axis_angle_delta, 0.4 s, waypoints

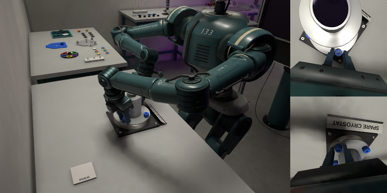R 346 -57 55, 27 10 -96, -36 93 0, 28. L 443 40 55, -27 -10 -96, -36 93 1, 28. Base. Camera 676 739 593, -36 -78 -51, -91 40 2

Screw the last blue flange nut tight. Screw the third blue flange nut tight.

right position: 0.2 -0.2 0.0; rotation: 0.00 0.00 1.00 52.2
left position: -0.2 0.2 0.0; rotation: 0.00 0.00 1.00 52.3
base: 0.0 0.0 0.0
